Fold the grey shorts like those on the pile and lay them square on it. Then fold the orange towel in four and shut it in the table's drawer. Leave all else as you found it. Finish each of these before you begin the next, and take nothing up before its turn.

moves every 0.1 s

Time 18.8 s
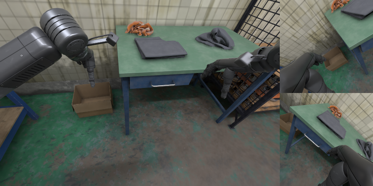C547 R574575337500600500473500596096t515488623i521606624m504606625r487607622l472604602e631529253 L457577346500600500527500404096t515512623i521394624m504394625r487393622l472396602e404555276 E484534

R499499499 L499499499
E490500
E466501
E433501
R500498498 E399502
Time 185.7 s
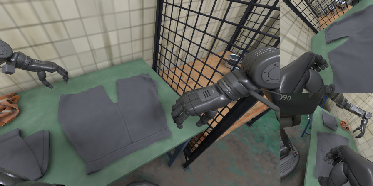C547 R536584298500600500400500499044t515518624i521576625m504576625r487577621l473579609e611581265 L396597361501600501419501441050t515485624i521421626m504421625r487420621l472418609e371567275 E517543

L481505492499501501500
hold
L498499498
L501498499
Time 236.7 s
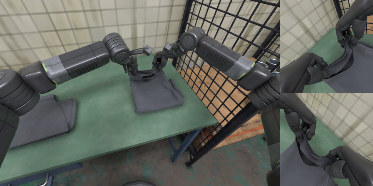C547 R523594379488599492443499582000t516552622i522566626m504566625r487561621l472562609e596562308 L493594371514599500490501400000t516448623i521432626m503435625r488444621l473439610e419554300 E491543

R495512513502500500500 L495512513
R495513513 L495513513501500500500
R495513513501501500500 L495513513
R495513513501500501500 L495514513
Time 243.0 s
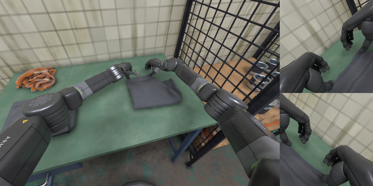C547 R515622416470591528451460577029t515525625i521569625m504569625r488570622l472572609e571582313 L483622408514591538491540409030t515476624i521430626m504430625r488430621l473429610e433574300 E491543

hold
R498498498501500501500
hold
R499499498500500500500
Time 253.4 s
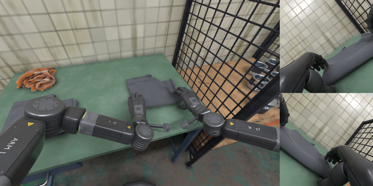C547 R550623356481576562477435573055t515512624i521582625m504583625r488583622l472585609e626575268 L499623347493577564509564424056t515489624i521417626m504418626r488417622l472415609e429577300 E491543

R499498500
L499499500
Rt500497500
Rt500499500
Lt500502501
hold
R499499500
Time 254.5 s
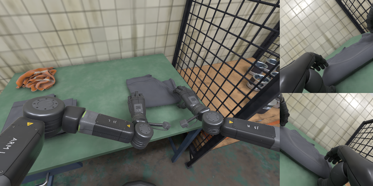C547 R550623358481576562477435573056t515511624i521582625m504583625r488583622l472585609e626576269 L499623349493577564509564424057t515490625i521417626m504418626r488417622l472415609e429577300 E491543

R497499507 L497500507t500501500
R497499506 L497500507
R498499507 L497500507
R498499507 L498500507t500501500
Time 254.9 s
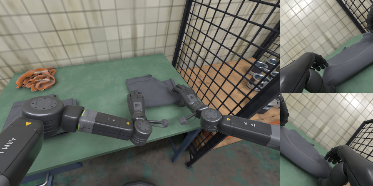C547 R549623361481576562477436573056t515511624i521582625m504583625r488583622l472585609e625577270 L498623351493577564509564424057t515489625i521417626m504418626r488417622l472415609e428577300 E491543

R497499507 L498500507
R497499506 L498500507
R498499506 L497499507
R498499507 L497499507
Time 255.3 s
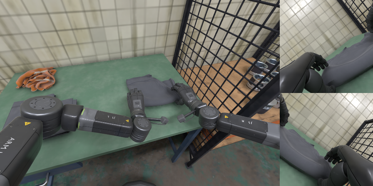C547 R548623364481576561477436573056t515511624i521582625m504583625r488583622l472585609e624578272 L497623354493577564509564424057t515489625i521417626m504418626r488417622l472415609e428576300 E491543

R497499507 L497499507e501496501
R497499506500500500500t500500501 L498500506t500500499
R498499504 L499500504
R499499502 L499500502
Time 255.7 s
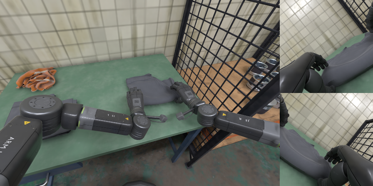C547 R548623366481577561477436573056t515512625i521582625m504583625r488583622l472585609e623579273 L497623357493577564509564424057t515489624i521417626m504418626r488417622l472415609e428575300 E491543

hold
R499499500 Lt500499500
hold
Rt500499499
Rt500501499i500497500m500497500r500497500l500497500 Lt500496501i500502500m500503500r500503500l500504500
R499500500498500499500t500503499i500495500m500495500r500495500l500495500 L499499499499500500500t500494501i500504500m500505500r500505500l500505500
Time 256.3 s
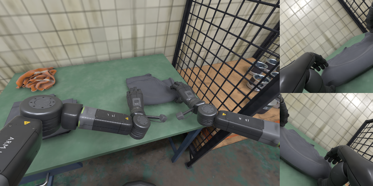C547 R548623366481577561477436573056t515511624i521582625m504582625r488583622l472584609e623579273 L497623357493577564509564424056t515489624i521418626m504418626r488417622l472416609e428576300 E491543

R499500500496500499500t500505500i500495500m500495500r500495500 L499499499497500500500m500505500
R499500501495500498500i500498500m500499500r500494500l500495500 L499499500495500499500t500494499i500503499m500502499r500506500l500504500
R499500501493500498500t501515498i500493499m500497499r500495500l500495500 L499500500493500499500t501479496i500511498m500506498r500506500l500505500
R499500502492500497500t502525495i500488498m500494499r500495500 L499501500491500499500t502468491i499517497m500509498r500506500l500505500
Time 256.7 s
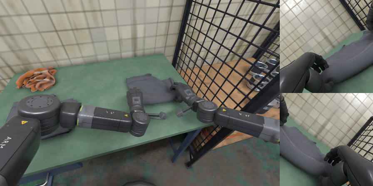C547 R547624367483582554475443579040t516521624i521575625m504577625r488575622l472577609e622577275 L497624357493582557509558419033t516474623i521427625m504425624r488425622l472423609e427575300 E491543

R499500501492500497500t502524495i500487498m500492499r500496500l500496500 L499501500491500499500t501477494i500513498m500508499r500504500l500505500
R498501501492500497500t500511497i500492499r500495500l500495500 L499500500491500499500t500493499m500506500r500506500l500506500
R498501501491500497500t499500501i500497500m500495500r500493500l500493500 L499500500492500499500t499505503i500502501m500504501r500507500l500507500e498494502
R499500501491500497500t499494503r500493500l500493500 L499500500492500499500t499507504i500501501r500507500l500507500
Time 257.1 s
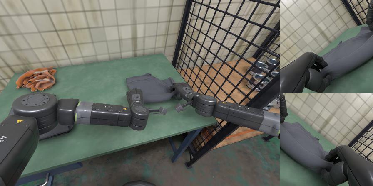C547 R547625367486589544473454585016t516536621i521565624m504569624r488568622l472570609e622574278 L497625357494588547510547412014t516463621i521435624m504432625r488432622l472431609e426573300 E491543

R499500500492500497500t499493503i500501501 L499501500491500499500t499506502i500500501r500506500l500505500
R499500501492500497500r500497500l500496500 L499500501491500499500t499504501m500503500r500505500l501505500
R498500501492500497500t499496501m500499501r500497500 L499501501491500499500t499503501
R499501501492500497500 L499501501492500498500t500503501m500501500
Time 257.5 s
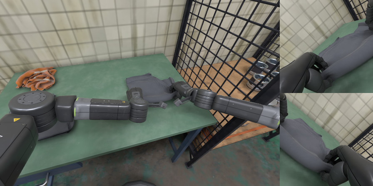C547 R547626367490594533472465589023t515530623i521566625m504568625r488563622l472565609e620571282 L497626357496594535511535407019t515469623i521435625m504434625r488438622l473436609e425572300 E491543

R499501500492500498500t500498501l500499500 L499501501491500498500l500501500
R499501500491500498500l500499500 L499501501491500499500m500501500r500501500
R499500501491500497500r500499500e495491511 L499500501491500499500i500499500e502494502
R499501501492500497500m500499500l500499500 L500501500492500499500t499501500m500501500
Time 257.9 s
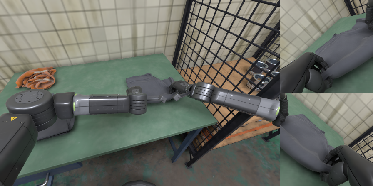C547 R547627368493597522471477593024t515528624i521566625m504567625r488562622l472564609e619569286 L497626357497597523511523403021t516471624i521434625m504434625r488439622l473437609e425570300 E491543

R499501501492500497500 L499501501492500499500
R499501500493500498500 L500501500493500499500
R499500500495500498500 L499500500495500499500
Rl501499500
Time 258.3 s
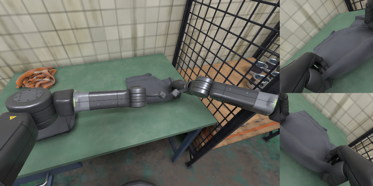C547 R547627368496599513470486594024t515528624i521566625m504567625r488562622l472564609e617567289 L497627357499599515511515402023t515472624i521434625m504434625r488439622l473437609e426569301 E491543

R499500499
Rr500499500
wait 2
L499501499
R499501499 L499502499
R499502499
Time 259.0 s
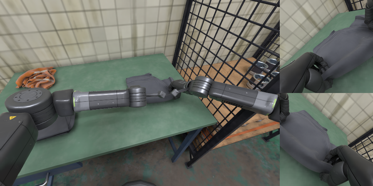C547 R547627368496599513470486594024t515528624i521566625m504567625r488561622l473563609e616567289 L497627357499599515511515402023t515472624i521434625m504434625r488439622l473437609e425569301 E491543

L499502499
hold
R500502499i500500501 L499503499
hold
R500502499
Ri500499500m500499500
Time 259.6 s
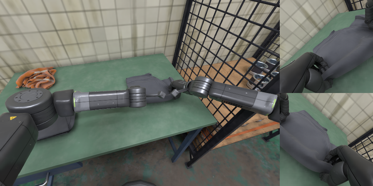C547 R547627368496599514470486594023t515527624i521566625m504566625r488561622l473562609e616567289 L497627358499599515511515402023t515472624i521434625m504434625r488439622l473437609e426570301 E491543

Rl500499500
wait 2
R500503499t500504499i500498500m500498500 Lt500497500i500501500m500501500
Rt501515496i500492498m500495499 Lt501485496i500507499m500504499
R499502499t503528489i500485495m500492497r500499500 Lt503473490i500514496m500507497
Rt504535484i499480493m501489496 Lt504465484i499519494m500510497l500501500
Rr500498500l500499500 Li499518494m500510497r500501500
